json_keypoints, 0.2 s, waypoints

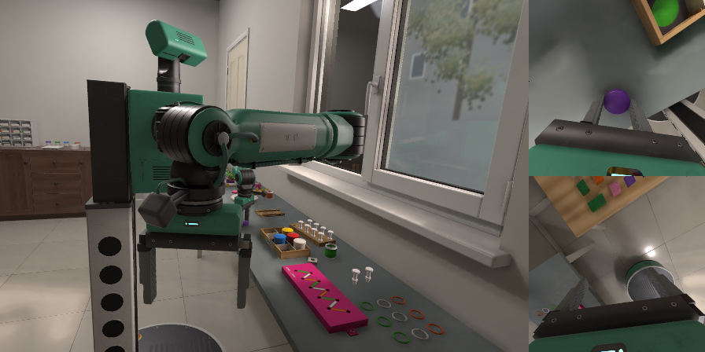R 79 -682 263, 1 -1 -100, -95 32 -1, 110. L 384 209 29, 1 0 -100, -69 -73 -1, 46. Base. Camera 42 -1041 494, 32 93 -19, 95 -31 6
{"right": {"points": [78.5, -681.6, 382.9, 140.7, -703.1, 263.4, 17.5, -661.7, 262.5]}, "left": {"points": [382.6, 209.5, 148.9, 361.5, 185.2, 28.7, 407.0, 233.2, 29.1]}, "base": [0.0, 0.0, 0.000]}

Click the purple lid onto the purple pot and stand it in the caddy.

{"right": {"points": [78.3, -681.6, 382.9, 140.6, -703.1, 263.4, 17.4, -661.7, 262.4]}, "left": {"points": [383.2, 219.3, 185.2, 369.1, 196.6, 65.2, 400.3, 240.4, 65.2]}}
